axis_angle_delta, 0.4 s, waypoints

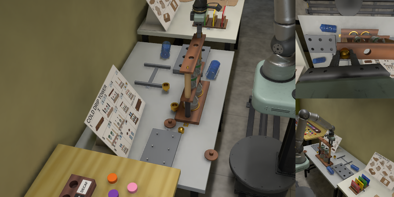R 435 -56 348, 0 0 -100, -10 99 0, 30. Camera 178 1348 1217, 28 -69 -67, -95 -30 -8

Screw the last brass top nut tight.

position: 0.0 0.1 0.0; rotation: 0.00 0.00 -1.00 0.5; gripper: 4.1
